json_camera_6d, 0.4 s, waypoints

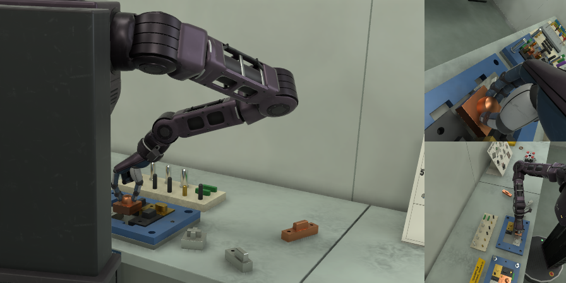R -204 132 1359, -4 97 25, -97 -10 24, 19, tips 12 22 104, 20 54 105, 6 54 106, -8 35 47, -18 35 43. Base. Camera 1371, 3 -97 -25
{"arm": {"position": [-0.204, 0.132, 1.359], "rotation": [-0.256, 0.235, -0.938, -0.966, -0.098, 0.239], "gripper": 0.019, "thumb": [0.012, 0.022, 0.104], "index": [0.020, 0.054, 0.105], "middle": [0.006, 0.054, 0.106], "ring": [-0.008, 0.035, 0.047], "little": [-0.018, 0.035, 0.043]}, "base": [0.000, 0.000, 0.000]}

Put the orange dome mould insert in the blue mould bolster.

{"arm": {"position": [-0.205, 0.131, 1.359], "rotation": [-0.268, 0.239, -0.933, -0.963, -0.104, 0.250], "gripper": 0.003, "thumb": [0.015, 0.050, 0.093], "index": [0.018, 0.039, 0.100], "middle": [0.004, 0.039, 0.099], "ring": [-0.008, 0.035, 0.047], "little": [-0.018, 0.035, 0.043]}, "base": [0.000, 0.000, 0.000]}
